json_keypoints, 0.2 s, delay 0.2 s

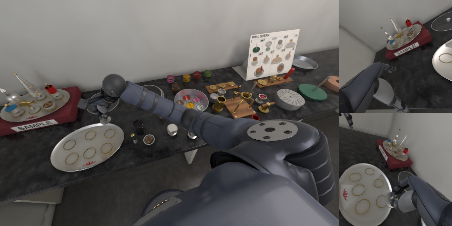R 554 17 152, -8 19 -98, 92 39 1, 6, tips 15 36 124, 24 55 126, 7 58 125, -10 43 56, -22 42 51. L 561 451 173, 0 0 -100, -100 0 0, 96, tips 15 12 123, 23 -106 124, 6 -106 125, -10 -40 66, -22 -39 60. Base. Head -34 52. Camera 112 -42 604, 51 -35 -79, -56 -83 0
{"right": {"points": [562.6, -5.5, 269.0, 541.7, 12.1, 151.5, 565.4, 22.3, 151.6], "thumb": [15.2, 35.6, 124.1], "index": [23.6, 55.0, 125.5], "middle": [6.6, 58.0, 125.5], "ring": [-9.7, 42.7, 56.0], "little": [-21.9, 41.7, 51.2]}, "left": {"points": [560.9, 451.3, 293.1, 503.4, 451.1, 172.8, 619.4, 450.8, 173.3], "thumb": [15.1, 12.3, 123.0], "index": [23.3, -105.5, 124.3], "middle": [6.2, -106.1, 125.3], "ring": [-9.7, -40.3, 66.1], "little": [-21.7, -38.7, 59.8]}, "base": [0.0, 0.0, 0.000], "head": [-0.595, 0.906]}

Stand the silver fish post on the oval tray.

{"right": {"points": [544.4, 86.5, 246.1, 522.6, 101.4, 128.7, 539.1, 112.8, 128.7], "thumb": [16.1, 43.0, 122.0], "index": [23.3, 51.9, 124.3], "middle": [6.3, 53.7, 123.5], "ring": [-9.8, 42.8, 55.7], "little": [-21.5, 41.7, 51.2]}, "left": {"points": [560.9, 450.9, 293.5, 503.4, 450.8, 173.3, 619.4, 450.5, 173.7], "thumb": [15.0, 12.0, 123.1], "index": [23.1, -105.6, 124.2], "ring": [-9.8, -40.6, 66.3], "little": [-21.5, -38.6, 59.7]}, "base": [-0.1, 0.0, 0.000]}
